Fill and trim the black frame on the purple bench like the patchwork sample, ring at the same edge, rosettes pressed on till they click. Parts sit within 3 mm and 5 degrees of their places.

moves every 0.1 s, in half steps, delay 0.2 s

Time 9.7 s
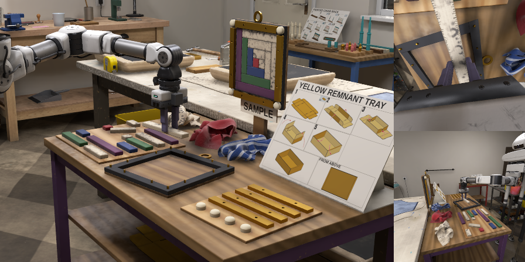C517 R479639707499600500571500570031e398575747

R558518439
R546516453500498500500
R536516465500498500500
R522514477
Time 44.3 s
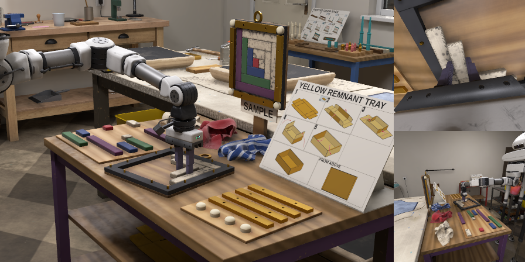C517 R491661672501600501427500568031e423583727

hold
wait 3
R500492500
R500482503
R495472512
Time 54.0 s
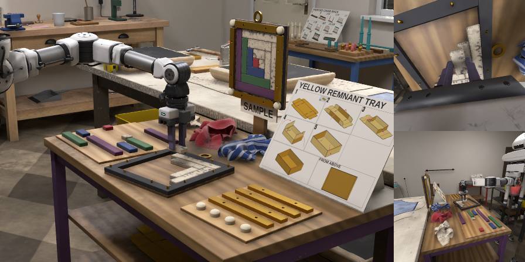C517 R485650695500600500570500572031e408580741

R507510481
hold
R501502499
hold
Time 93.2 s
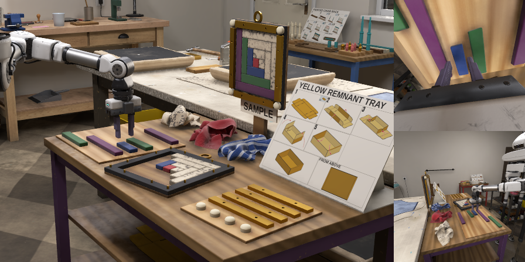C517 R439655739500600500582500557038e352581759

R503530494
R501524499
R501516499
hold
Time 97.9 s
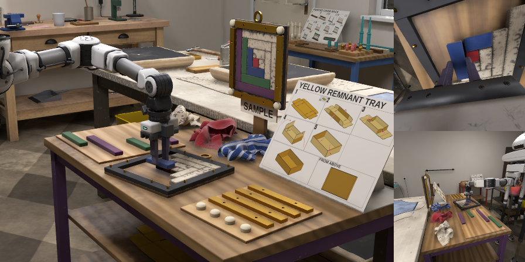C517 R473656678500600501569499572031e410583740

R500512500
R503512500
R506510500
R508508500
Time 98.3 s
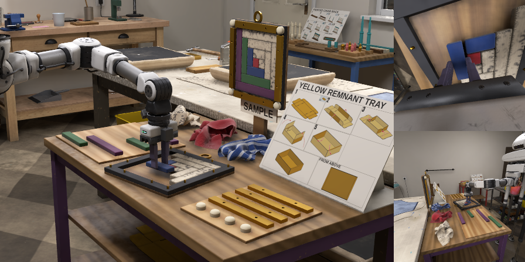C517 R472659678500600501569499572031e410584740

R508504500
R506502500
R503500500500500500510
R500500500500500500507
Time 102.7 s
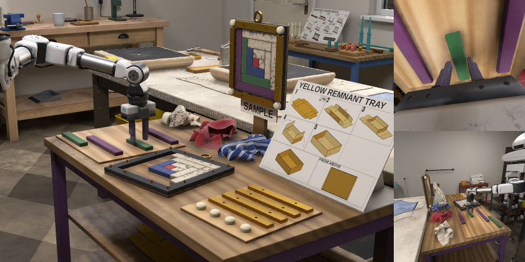C517 R450661745500600501579499561038e363585759

R500502500
R500500500500500500462
hold
hold
hold
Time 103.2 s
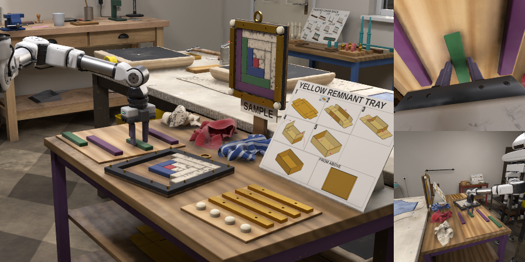C517 R450662745500600501579499561038e363586759

hold
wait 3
R500492500
R500484500
R502468496500502500500
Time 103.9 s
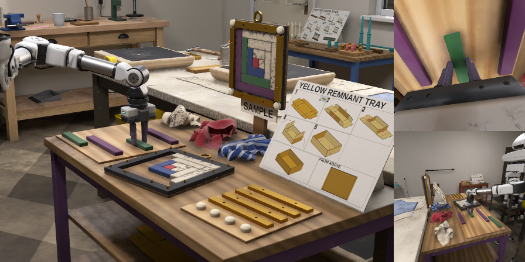C517 R450662745500600501579499561031e363586759

R505456488500506500500
R510456472500516500500
R516460458499526501500e521490497
R518470451500532500500
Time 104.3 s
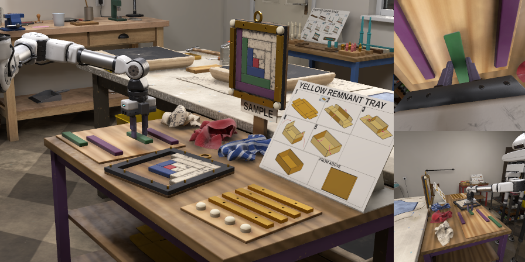C517 R451655743500600501581499558031e363583759

R520478450500534500500
R520484450500536500500
R518488451499536499500
R518492454499536499500
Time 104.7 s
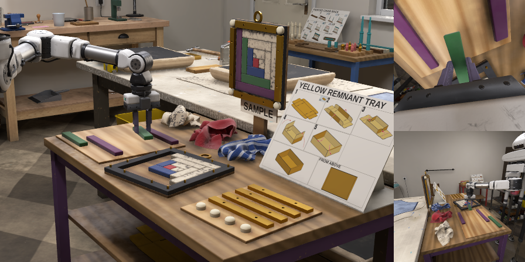C517 R455648733500600501593500537031e368580758

R516494456500536500500
R516496456500536500500
R515498457500536500500
R516498458499536501500
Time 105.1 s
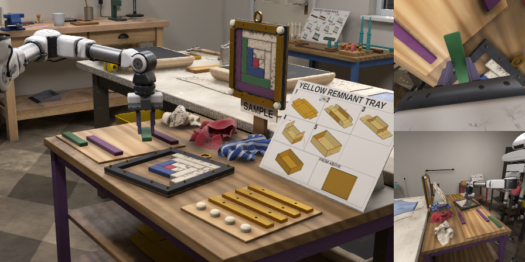C517 R458647723501600501600499510031e374580757

R516500458500534500500
R516502458500534500500
R516502456500536500500
R516502456500536500500
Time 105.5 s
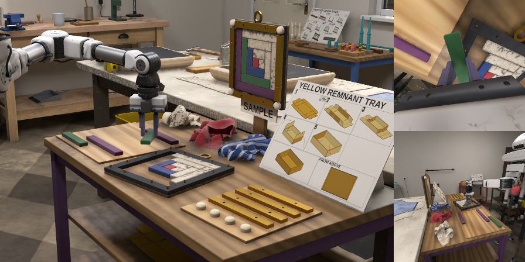C517 R462647713500600501599500483031e381580755

R516504456500536500500
R518506451500536500500
R518508449500534500500
R518512449500532500500
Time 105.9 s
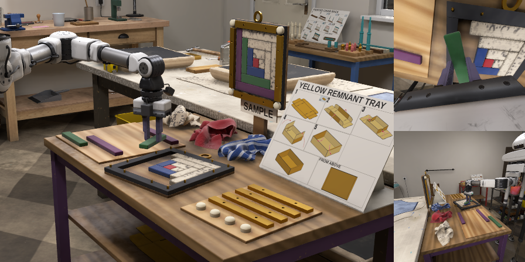C517 R466647704500600501590500456031e389580752

R518514451500530500500
R516516456500526500500
R515516463499518499500
R511514474499510499500
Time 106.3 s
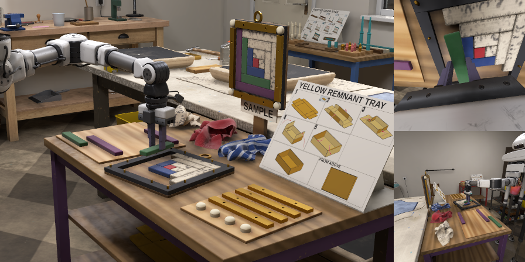C517 R470650693500600501577500436031e398582748

R507512483
R502508493500502500500
hold
hold
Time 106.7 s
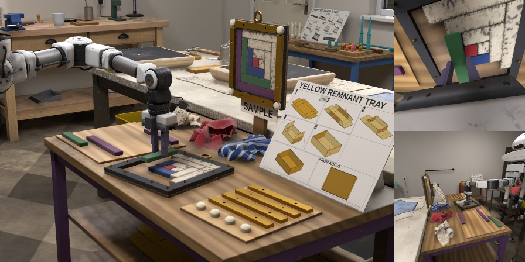C517 R472653688501600500573500431031e403584745

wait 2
R498500504
R497500511
R495502521
R491506529
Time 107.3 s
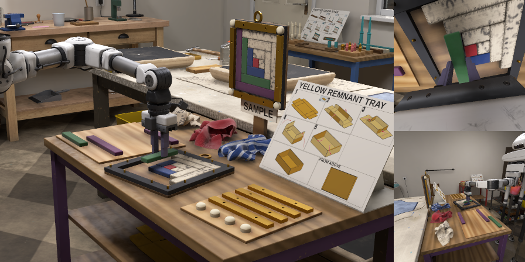C517 R472653688501600500572500431031e403584745

R490508531501500501500
R491510529
R493512525
R495514518501500499500
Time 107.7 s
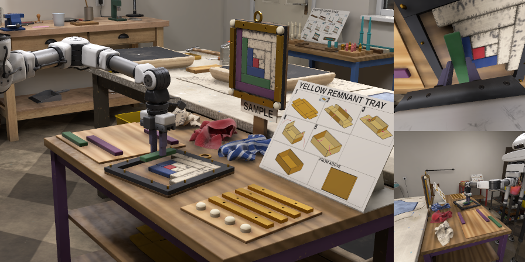C517 R470654693500600500572500431031e399584747

R498512510
R500510503
R500510500
R501512499
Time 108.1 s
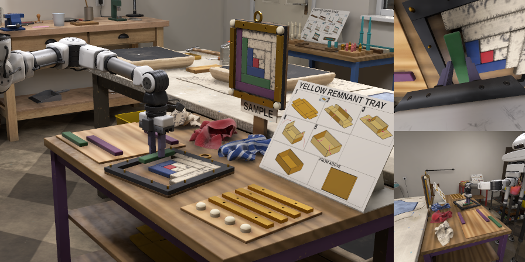C517 R469657697500600501572501431031e397585749

R503512500
R506510500
R507508499
R507506499
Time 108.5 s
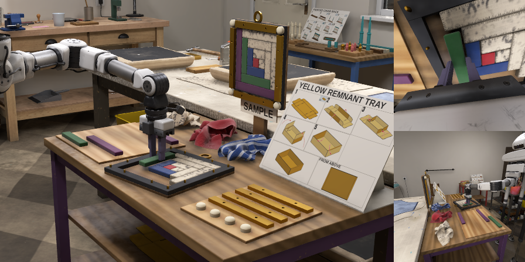C517 R469659697500600501572501431031e397586749

R506502500
R503500500500500500510
R500500500500500500507
hold
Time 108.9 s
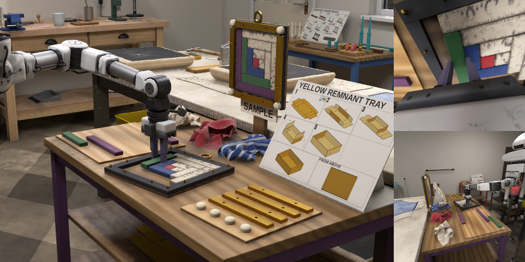C517 R471661697500600501572501431031e398587748

hold
hold
hold
hold
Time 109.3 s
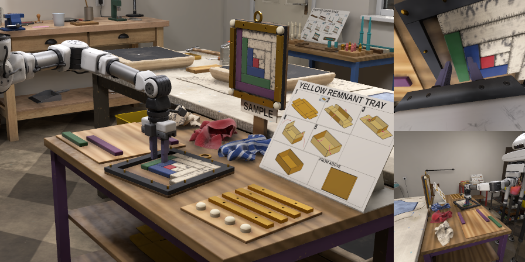C517 R471661697500600501572501431038e398587748

hold
R500492500
R499482501
R493470507500498500500e490494507
R482460513500496500500e475486511
R465458529500488500500
R445460544500478500500
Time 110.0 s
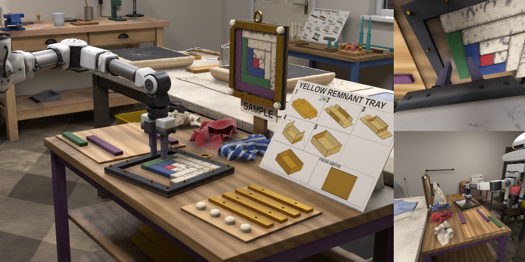C517 R470657698500600501573501431038e397586749

R432464553500470500500
R428474557499466501500
R431484555499464501500
R434490552499464501500
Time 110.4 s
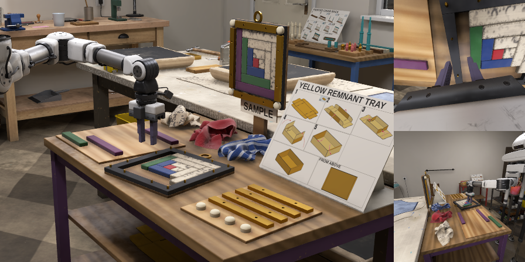C517 R459649706501600502582500443038e383581754

R438492548500464500500
R441492548500464500500
R442496547500464500500
R442498547499464501500
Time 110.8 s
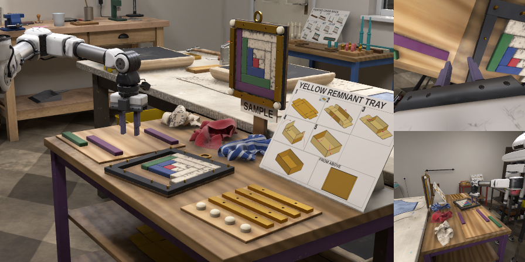C517 R444646718500600501595500467038e364578758

R444500545499464501500
R444500545500464500500
R441502545500464500500
R440502546500464500500e424504488
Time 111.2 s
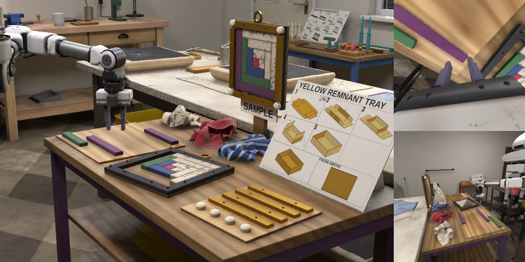C517 R432645728500600500600500495038e347577758

R441504548499464501500
R439506549499464501500
R434510552500464500500
R431510555501464501500
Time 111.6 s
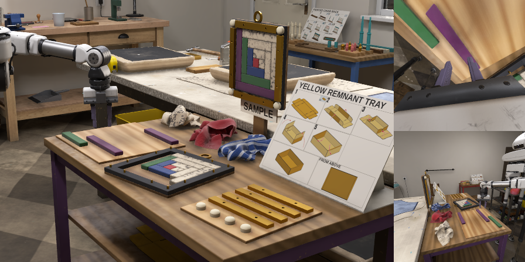C517 R420645736501600500598499519038e330577756

R431514555501468501500
R434518552500472500500
R445520544500478500500
R457520533500486500500
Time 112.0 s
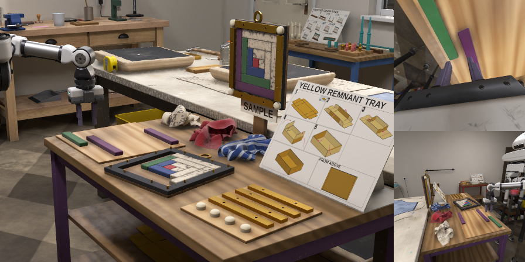C517 R404648749500600500588500547038e314577749

R473518521
R485512513500498500500
hold
R499502501
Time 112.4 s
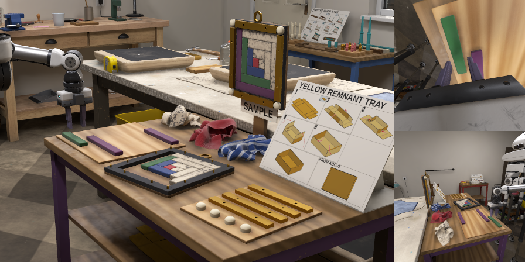C517 R394652757500600500582500557038e306579745

hold
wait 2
R499504499
R499510496501500501500
R497522494
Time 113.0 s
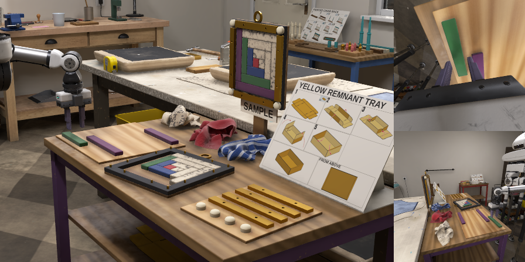C517 R393653758500600500582500557038e305579744

R497532494503500500500
R499534496
R499530499
R500520500
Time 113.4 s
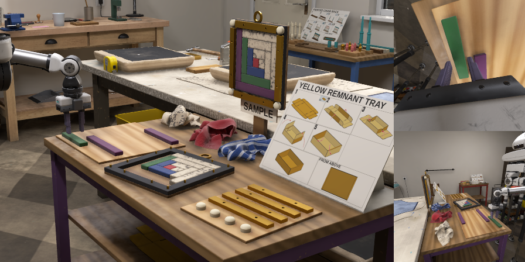C517 R393656757500600501582500557038e305581745

R500512500
hold
hold
R500500500500500500462
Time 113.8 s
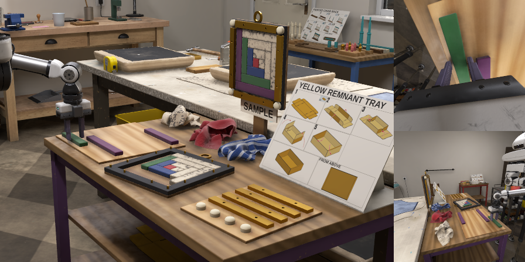C517 R393662756500600501582499557038e305583745

hold
hold
hold
hold
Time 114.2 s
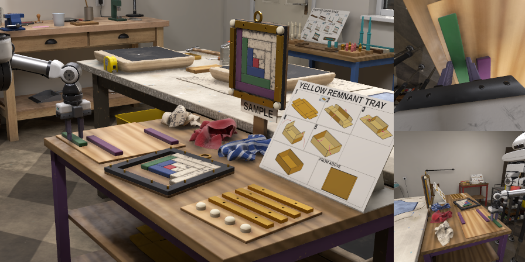C517 R393662756500600501582499557031e305584745

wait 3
R500494500
R500484500e499498499
R504470496e503492500
R513460488
R528456472
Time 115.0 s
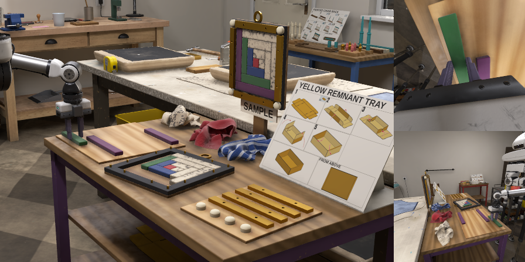C517 R393661756500600501582499557031e305583745

R545458454500498500500
R561466442
R569472433497496500500
R573480429497494500500
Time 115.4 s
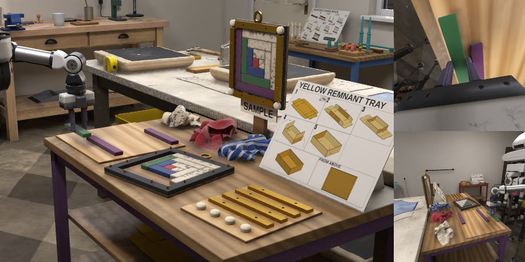C517 R399652750500600502582499558031e310579747

R574484427499494499500
R574488427500496500500
R573492426500494500500
R573494426499494499500
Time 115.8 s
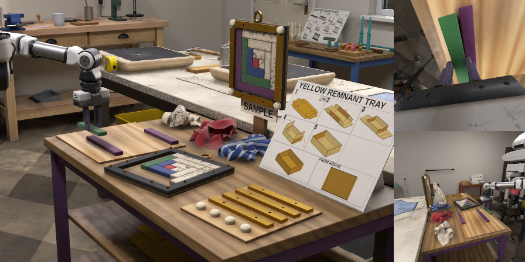C517 R414647735500600501579500561031e327576755

R574496427499494499500
R574498427499494499500
R574500427500494500500
R573502426500494500500e611508489
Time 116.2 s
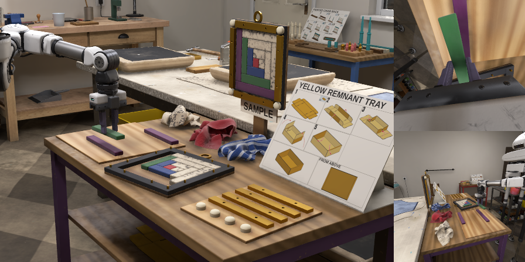C517 R431646719500600501577500564031e350575759

R573504426499494499500e607514481
R573506429499494499500
R573506429500494500500
R572510427500494500500
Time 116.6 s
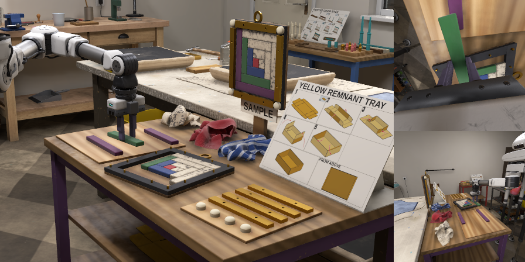C517 R447646703500600501573500568031e375577756

R570514429499494499500
R567516434499496499500
R560516441
R546518453500498500500
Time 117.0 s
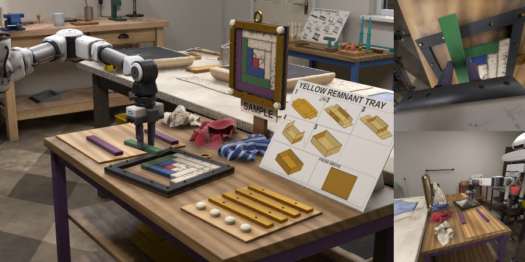C517 R463648688500600500570500571031e397579748

R536518465
R524514479
R513508488
R506504495
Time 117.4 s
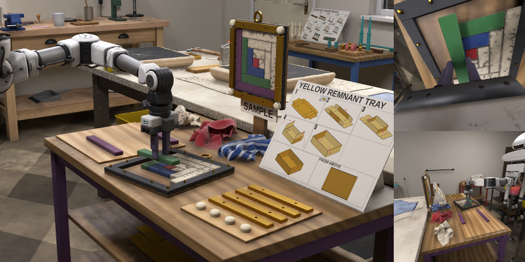C517 R473652678499600500569500572031e410581739

hold
hold
hold
hold
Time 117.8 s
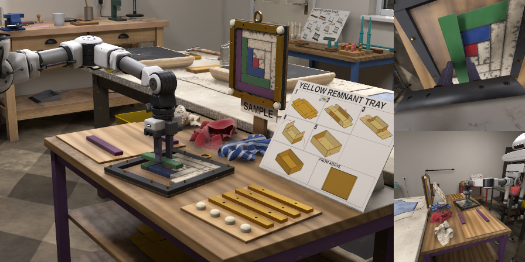C517 R476653675500600500569500572031e412582738

R493500495
R488502489
R480506483
R474510477
R476514479
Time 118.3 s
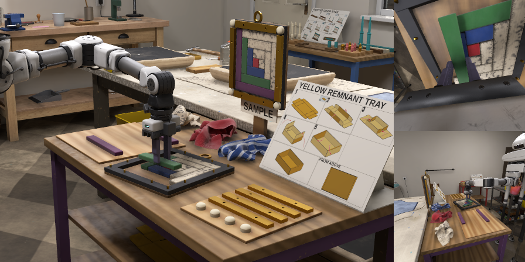C517 R474654674500600500569500572031e412582738

R481516485503500500500
R488516492
R494512497
R499512499
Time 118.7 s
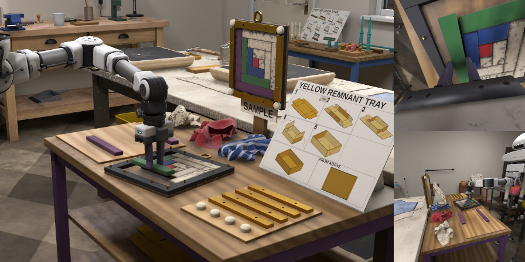C517 R469657670500600502569499572031e413583738

R500512500
R503512500
R506510500
R508508500
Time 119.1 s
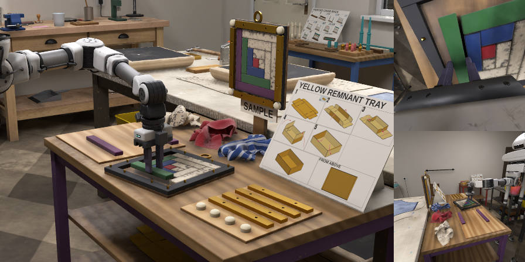C517 R469660670500600502569499572031e413584738

R508504500
R506502500
R503500500500500500510
R500500500500500500507
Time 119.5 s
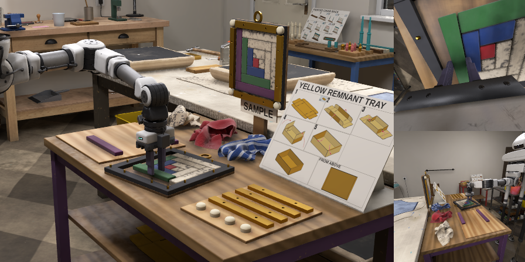C517 R471661670500600502569499572031e414585737

hold
hold
hold
hold
